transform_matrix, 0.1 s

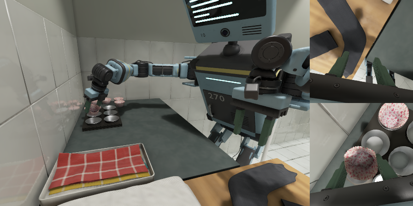R 668 -404 89, 20 -38 -90, -88 -47 0, 61. L 421 237 162, 0 0 -100, -10 -100 0, 55. Base. Camera 835 367 357, -57 -77 -30, -81 59 3
right matrix: 0.426 -0.882 0.203 0.668 -0.797 -0.472 -0.377 -0.404 0.428 -0.002 -0.904 0.089; gripper: 0.061
left matrix: 0.995 -0.097 0.004 0.421 -0.097 -0.995 0.003 0.237 0.004 -0.003 -1.000 0.162; gripper: 0.055
base: 0.000 0.000 0.000

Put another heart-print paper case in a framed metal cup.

right matrix: 0.426 -0.881 0.206 0.672 -0.797 -0.473 -0.375 -0.386 0.428 -0.004 -0.904 0.083
left matrix: 0.995 -0.097 0.005 0.421 -0.097 -0.995 0.003 0.237 0.004 -0.003 -1.000 0.163
